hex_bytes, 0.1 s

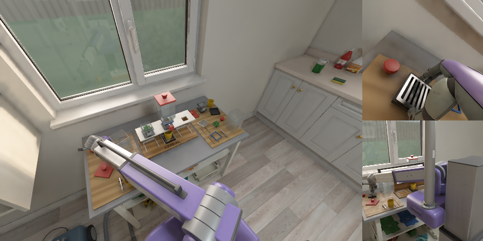R -516 831 563, -5 100 -1, -26 0 97, 64, tips 15 8 122, 23 87 123, 6 87 123, -9 32 78, -18 32 69. Base. Camera 874, 0 71 71, 100 0 0

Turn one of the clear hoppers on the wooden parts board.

8068017A18008008004E7800800800800800800800800800800800800800800800800800800
